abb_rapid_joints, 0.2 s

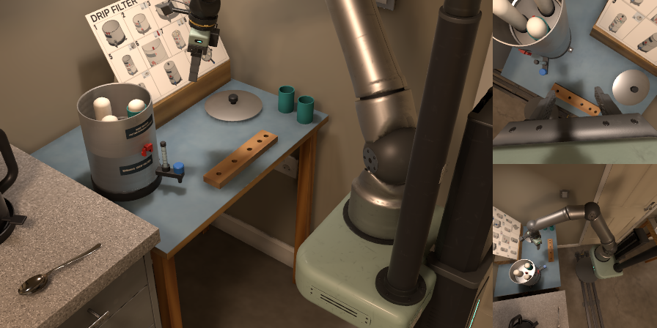R joints 30 34 24 87 -7 53 -41, 629 -110 1066, 17 10 -98, 56 -83 1, 71. Torso joints 574. Base. Camera -284 891 1809, 48 -63 -61, -80 -60 -1
MoveAbsJ [30.0,34.1,24.2,86.9,-7.2,52.9,-41.1], vmax, fine, tool0;
g_MoveTo 70.7;
Set_torso [574.0];
Set_base [0.0,0.0,0.0];

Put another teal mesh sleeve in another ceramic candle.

MoveAbsJ [34.9,33.3,22.2,92.5,-4.8,45.8,-39.8], vmax, fine, tool0;
Set_base [0.0,0.2,0.0];
